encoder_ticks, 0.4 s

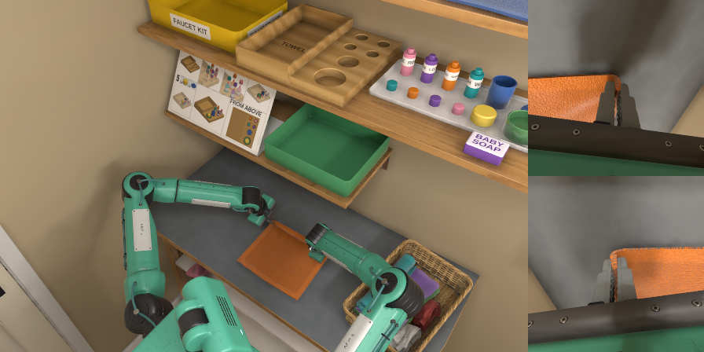R joints 116 7 -125 91 -88 50 -8, 663 38 35, 41 9 -91, -91 -1 -41, 5. L joints 114 51 -123 105 -97 53 -34, 663 279 38, 42 -9 -90, 91 2 42, 5. Torso joints 490. Base. Camera -167 -389 1362, 54 45 -71, 61 -79 -4
3366,2128,630,3079,1048,2621,1952,5,3350,2624,649,3240,945,2655,1666,5,490,0,0,2048

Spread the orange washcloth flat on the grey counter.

3368,2127,623,3086,1028,2611,1970,0,3348,2624,647,3242,931,2649,1675,0,490,0,0,2048
